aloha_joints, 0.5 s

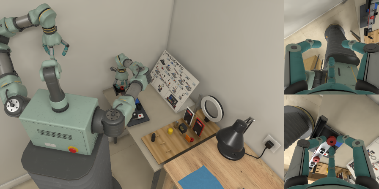R joints 87 16 -108 61 -108 85 -105, 614 -121 170, 0 0 -100, 58 -82 0, 34, tips 0 -25 147, 21 12 146, -21 12 147. L joints 124 38 -79 108 -107 142 -22, 364 172 571, -1 0 -100, 69 -72 -1, 59, tips 0 38 139, 32 -19 139, -32 -19 139. Torso joints 493. Base. Camera -520 -392 1340, 68 7 -73, 17 -98 6
[2.171, 0.660, -1.371, 1.878, -1.874, 2.485, -0.389, 0.42, 0.000, 0.038, 0.139, 0.032, -0.019, 0.139, -0.032, -0.019, 0.139, 1.524, 0.272, -1.890, 1.065, -1.883, 1.491, -1.838, 0.24, 0.000, -0.025, 0.147, 0.021, 0.012, 0.146, -0.021, 0.012, 0.147, 0.493, 0.000, 0.000, 0.000]

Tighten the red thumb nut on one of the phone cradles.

[2.172, 0.659, -1.371, 1.877, -1.874, 2.486, -0.389, 0.42, 0.000, 0.038, 0.140, 0.033, -0.019, 0.139, -0.032, -0.019, 0.139, 1.545, 0.262, -1.949, 1.059, -1.814, 1.448, -2.845, 0.15, 0.000, -0.020, 0.146, 0.017, 0.010, 0.146, -0.016, 0.010, 0.146, 0.493, 0.000, 0.000, 0.000]
